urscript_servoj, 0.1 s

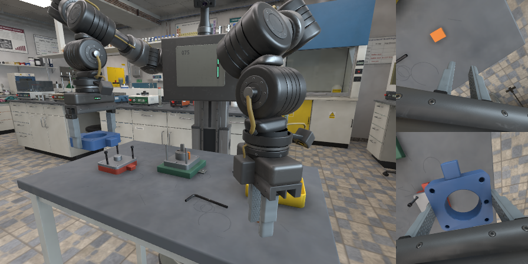R joints 111 16 -122 91 -64 19 -96, 568 -169 130, 0 0 -100, 98 -17 0, 92. L joints 94 10 -126 43 -67 28 65, 684 252 49, 0 0 -100, 88 47 0, 26. Torso joints 756. Camera 987 234 267, -94 -27 -23, -27 96 0
servoj([1.9370, 0.2866, -2.1327, 1.5904, -1.1119, 0.3395, -1.6835]) # right
rq_move(42) # right
servoj([1.6423, 0.1684, -2.2004, 0.7449, -1.1719, 0.4905, 1.1427]) # left
rq_move(195) # left
set_torso([0.756])

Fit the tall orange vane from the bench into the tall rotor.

servoj([1.9447, 0.2870, -2.1283, 1.5988, -1.1167, 0.3417, -1.6770]) # right
rq_move(66) # right
servoj([1.6816, 0.2421, -2.1765, 0.9321, -1.1460, 0.4225, 1.0454]) # left
rq_move(172) # left
